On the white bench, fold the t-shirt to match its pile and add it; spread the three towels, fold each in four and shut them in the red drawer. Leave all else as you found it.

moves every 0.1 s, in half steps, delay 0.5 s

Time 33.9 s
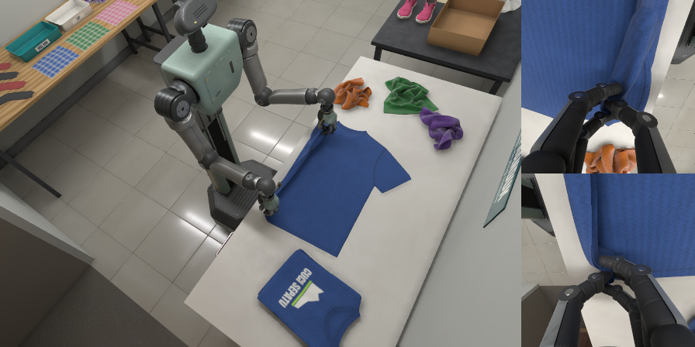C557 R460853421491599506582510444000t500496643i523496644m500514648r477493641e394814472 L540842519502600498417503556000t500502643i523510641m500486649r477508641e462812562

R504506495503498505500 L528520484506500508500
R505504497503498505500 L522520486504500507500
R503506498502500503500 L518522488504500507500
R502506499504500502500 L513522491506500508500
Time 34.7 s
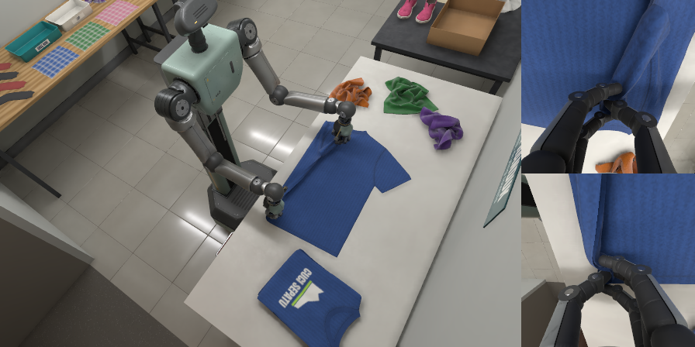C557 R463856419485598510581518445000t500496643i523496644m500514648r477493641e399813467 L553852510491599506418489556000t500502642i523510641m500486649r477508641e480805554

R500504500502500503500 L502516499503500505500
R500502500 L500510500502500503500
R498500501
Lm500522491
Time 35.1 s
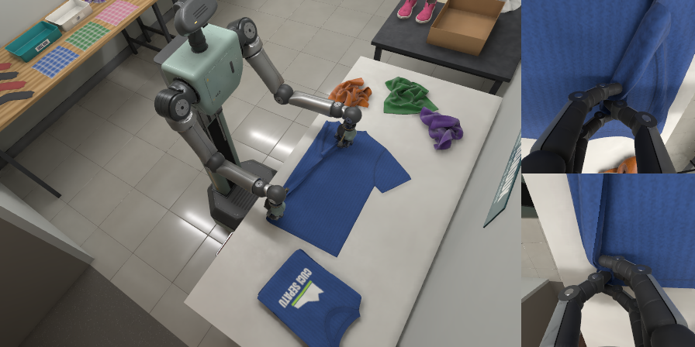C557 R463857419483598512581521445000t500496643i523496644m500514648r477493641e401812466 L554856509485598510419483555000t500502642i523510641m500486649r477508641e486801552

hold
hold
hold
hold
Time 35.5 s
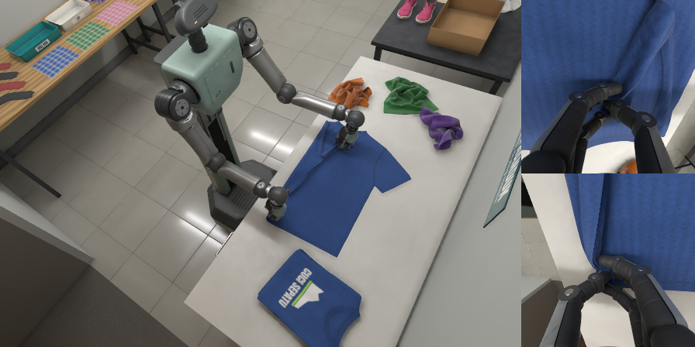C557 R464858419481597513580523445000t500496643i523496644m500514648r477493641e402812465 L555858509482598511419479555000t500502642i523510641m500485649r477508641e488799550

R497500499
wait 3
Rt500515490i500497498m500485494r500503501 Lt500488492i500498501m500519493r500497501
Rt500498497i500512502m500498497r500517504 Lt500505499i500484504m500504496r500484504
Rt500478501i500526503m500513499r500527505 Lt500522502i500470505m500489497r500471505
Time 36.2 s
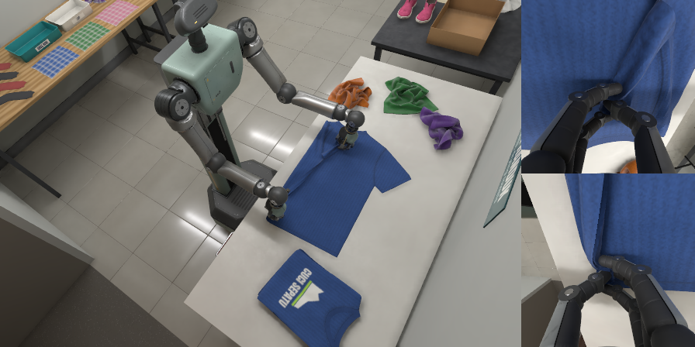C557 R463858419481597513580523445000t500496643i523496644m500514648r477493641e402812465 L555858509483598511419479555000t500502642i523510641m500485649r477508641e488799550

Rt500471502i500531502m500515499r500530504 Lt500529503i500467504m500487498r500468504
Rt500470502i500527501m500518500r500523502 Lt500530503i500472502m500481499
Rt500483501m500511500r500518501 Lt500519501i500480501m500488500r500483501
Rt500493500i500507500m500505500 Lt500509500i500489500m500494500
Rr500506500 Li500495500r500494500
hold
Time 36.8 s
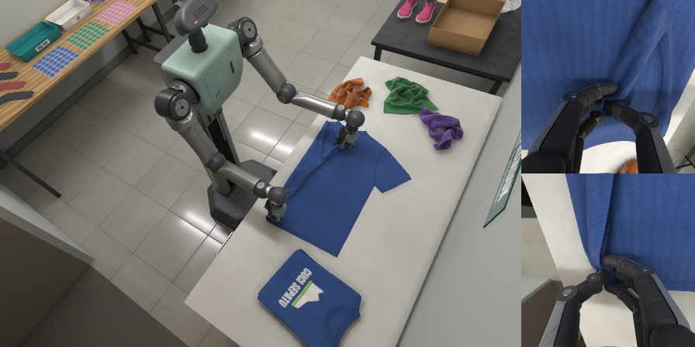C557 R463858418481597513581523445013t500488643i523511646m500518646r477510645e402812465 L555858509482598511419479555010t500511643i523492645m500483646r477491645e488799550

hold
hold
hold
R500498500499500498500 L500498500499500498500
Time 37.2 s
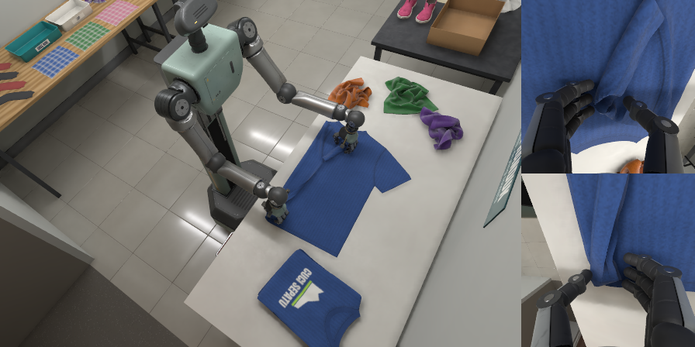C557 R463858418481597513581523445047t500467645i523532646m500532647r477531647e402812465 L555858509483598511419479555047t500533645i523469646m500468646r477470647e488799550

R502498499497500495500 L502498499497500495500
R502498499496500493500 L502498499496500493500
R503498498496500493500 L502496499496500493500
R505498497494500492500 L505496497496500493500
R507498496494500492500 L507498496496500493500
R507498496496500493500 L507500496496500493500
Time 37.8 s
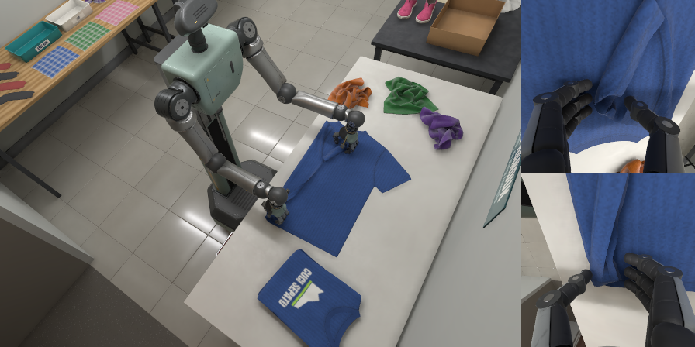C557 R464858418482598512581522445047t500467645i523532646m500532647r477532646e402812466 L555858509483598511419480555047t500533645i523468646m500468647r477468647e488800551

R508498494496500493500 L508498494496500493500
R508498494494500492500 L510496493496500493500
R510498493494500492500 L510496493496500493500
R512498492496500493500 L510498493494500492500
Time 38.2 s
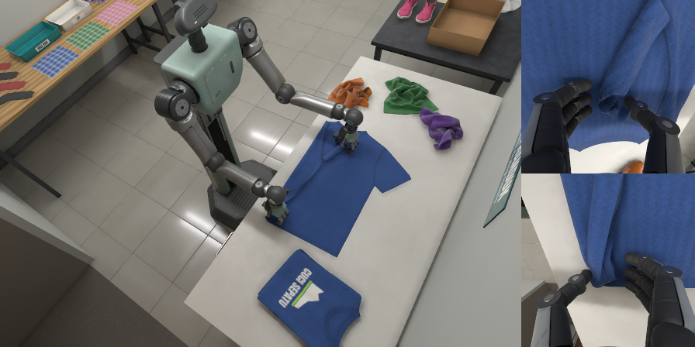C557 R465858417488599509582515444047t500467645i523532646m500532647r477532646e400812467 L557858508488599508418486556047t500533645i523468646m500468647r477468647e486801552

R513498491496500493500 L512498492496500493500
R515498490496500493500 L517498489496500493500
R518496488496500493500 L520496487496500493500
R523496485494500494500 L522496486496500493500
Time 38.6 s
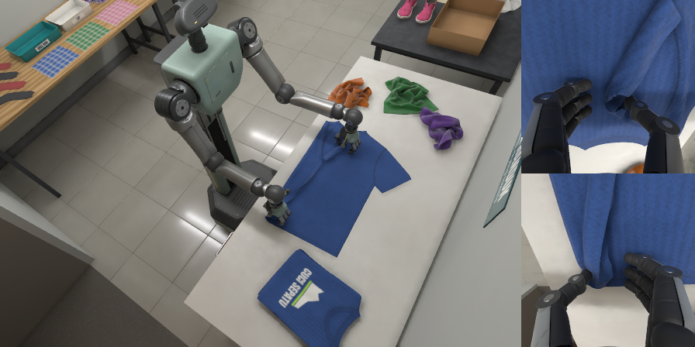C557 R467858416493600505582509444047t500467645i523532646m500532647r477532646e399813468 L559858506493600505417492556047t500533645i523468646m500468647r477468647e486801552

R525496483494500494500 L523496485496500493500
R524496482496500493500 L525496483496500493500
R525496483496500491500 L525496483496500493500
R523496485494500492500 L523494485496500493500
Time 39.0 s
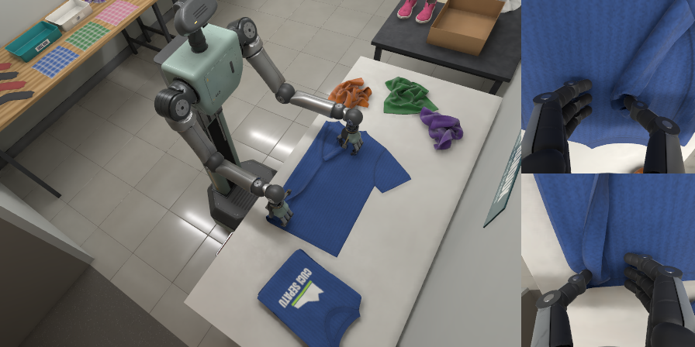C557 R471858414498600502583503444047t500467645i523532646m500532647r477532646e401812467 L562858504498600501417498556047t500533645i523468646m500468647r477468647e487800552

R520494487496500493500 L520492487494500492500
R518490488497500495500 L517492489496500493500
R515488490497500495500 L515488490497500495500
R512480492 L513478491498500497500
